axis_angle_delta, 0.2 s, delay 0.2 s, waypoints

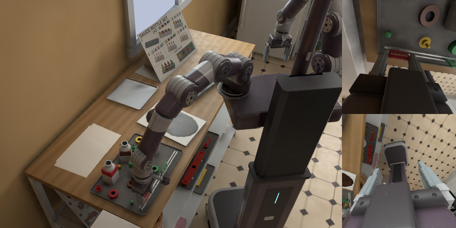R 333 -100 262, 0 0 -100, 0 -100 0, 94. L -233 585 47, 0 0 -100, 84 -54 0, 53. Base. Camera -969 575 1165, 73 -9 -68, -12 -99 0

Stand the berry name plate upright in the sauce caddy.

right position: 0.0 0.0 0.0; rotation: 0.73 0.68 -0.07 0.1
left position: 0.1 0.0 0.2; rotation: -0.08 -0.71 -0.70 0.5; gripper: 4.1
base: 0.1 0.0 -0.1
